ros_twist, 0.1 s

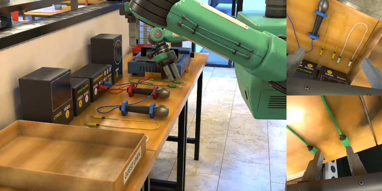R 354 -516 36, -42 29 -86, -55 -83 -1, 44. L 500 -24 302, 0 0 -100, 0 100 0, 110. Base. Camera 397 1293 541, 5 -95 -31, -100 -5 0

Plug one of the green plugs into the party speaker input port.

right_twist: {linear: {x: -0.027, y: -0.041, z: -0.014}, angular: {x: -0.02, y: -0.03, z: 0.50}}
right_gripper: {position: 0.028}
left_twist: {linear: {x: 0.000, y: 0.000, z: 0.000}, angular: {x: 0.00, y: 0.00, z: 0.00}}
left_gripper: {position: 0.110}
cmd_vel: {linear: {x: 0.000, y: 0.000}, angular: {z: 0.00}}
